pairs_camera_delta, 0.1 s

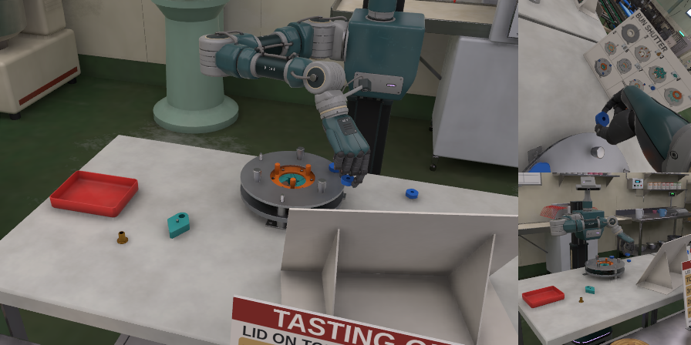R 196 10 1119, -3 86 51, 49 46 -74, 14, tips 15 28 124, 15 68 125, 7 45 62, -10 43 56, -22 42 51. Base. Camera 718, 2 -85 -52

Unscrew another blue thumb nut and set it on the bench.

position x=+47 y=+22 z=+20 rotation rx=-0.5 ry=-0.4 rz=-0.2 grip=-14 thumb thumb_x=+1 thumb_y=+21 thumb_z=-7 index index_x=+4 index_y=-22 index_z=-8 middle middle_x=+0 middle_y=+0 middle_z=+0 ring ring_x=+0 ring_y=-1 ring_z=+0 little little_x=+1 little_y=-1 little_z=+1 | base forward=+0 left=+0 turn_left=+0.0
